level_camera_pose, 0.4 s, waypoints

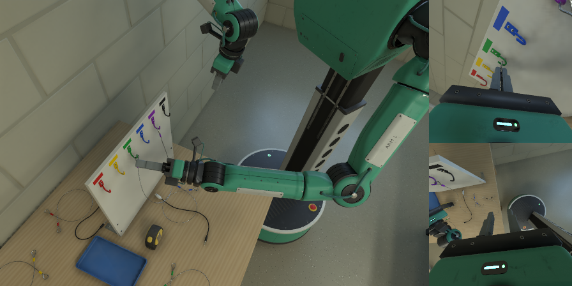R 45 591 677, -20 98 8, 42 1 91, 30. L -170 680 425, -99 -12 9, -7 90 43, 3. Base. Camera 1778, 5 80 60, 100 -6 0
R511648419480598508542501591030 L458670356401488509493590543003 B500500500

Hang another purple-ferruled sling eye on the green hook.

L457671357401488509493590543000
